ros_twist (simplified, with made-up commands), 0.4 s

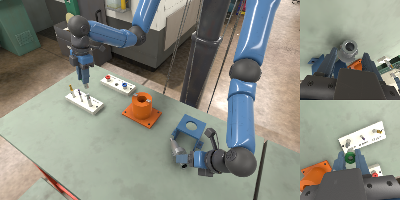R 585 -278 186, 17 -2 -99, -14 -99 0, 26. L 592 257 71, -8 -59 -81, 58 -68 44, 60. Base. Camera 938 314 694, -59 -39 -71, -58 81 3

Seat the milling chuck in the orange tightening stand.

right_twist: {linear: {x: 0.000, y: 0.000, z: 0.000}, angular: {x: 0.00, y: 0.00, z: 0.00}}
right_gripper: {position: 0.022}
left_twist: {linear: {x: -0.001, y: -0.037, z: -0.075}, angular: {x: 0.04, y: 0.05, z: 0.02}}
left_gripper: {position: 0.060}
cmd_vel: {linear: {x: 0.000, y: 0.000}, angular: {z: 0.000}}
